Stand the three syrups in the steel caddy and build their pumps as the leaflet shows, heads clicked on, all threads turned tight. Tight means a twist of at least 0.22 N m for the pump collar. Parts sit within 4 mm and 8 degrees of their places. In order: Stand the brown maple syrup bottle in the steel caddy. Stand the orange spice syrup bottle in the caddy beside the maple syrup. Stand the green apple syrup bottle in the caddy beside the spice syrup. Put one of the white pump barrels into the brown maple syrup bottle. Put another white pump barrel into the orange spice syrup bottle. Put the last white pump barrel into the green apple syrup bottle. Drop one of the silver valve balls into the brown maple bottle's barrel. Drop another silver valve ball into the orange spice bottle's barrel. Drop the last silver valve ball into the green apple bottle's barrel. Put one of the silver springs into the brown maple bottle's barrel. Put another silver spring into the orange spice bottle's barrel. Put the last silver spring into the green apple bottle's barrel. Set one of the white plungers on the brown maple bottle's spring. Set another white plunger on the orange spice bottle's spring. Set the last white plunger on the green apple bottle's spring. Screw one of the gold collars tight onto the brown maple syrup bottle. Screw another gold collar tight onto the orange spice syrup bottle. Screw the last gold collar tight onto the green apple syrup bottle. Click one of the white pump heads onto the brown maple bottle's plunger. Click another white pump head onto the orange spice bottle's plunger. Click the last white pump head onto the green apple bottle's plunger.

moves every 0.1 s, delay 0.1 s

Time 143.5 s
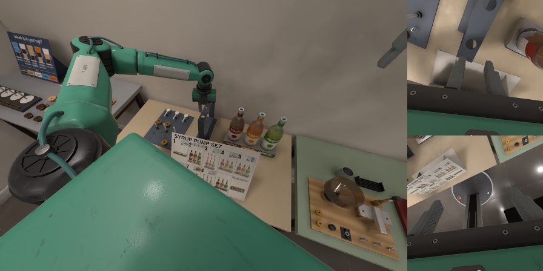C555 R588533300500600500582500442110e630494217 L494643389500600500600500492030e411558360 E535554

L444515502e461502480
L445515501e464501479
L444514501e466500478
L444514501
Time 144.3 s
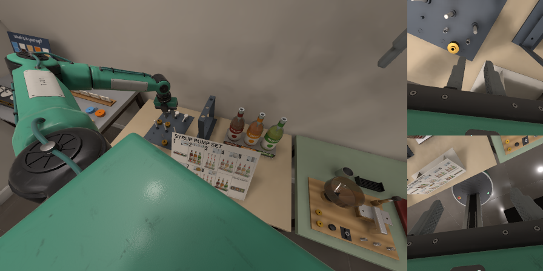C555 R588533300501600500582500442110e630494218 L446659391501600500600499492030e381560340 E535554

L458536501
L468544501
L477547500
L486544499e517510516
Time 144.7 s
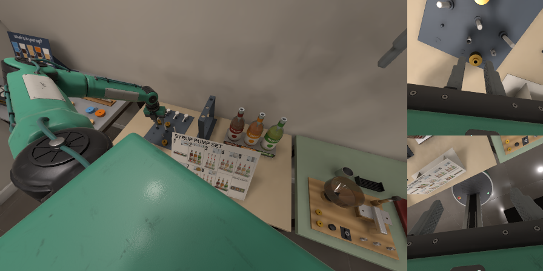C555 R588533300501600500582500442110e630494218 L430678391500600500600500492030e382563340 E535554

L494534499
L498523499
L499512498
hold
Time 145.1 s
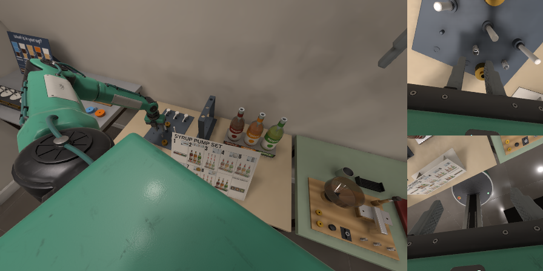C555 R588533300501600500582500442110e630494217 L428689391500600500600500491030e387566344 E535554

hold
L501498499
hold
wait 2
L501498499
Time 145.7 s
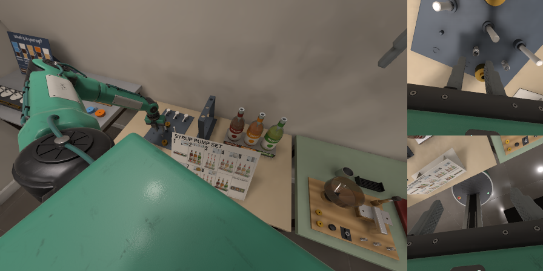C555 R588533300501600500582500442110e630494218 L429689391500600500600500492030e387566344 E535554

hold
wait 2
L501503499
L502508499
L501515499
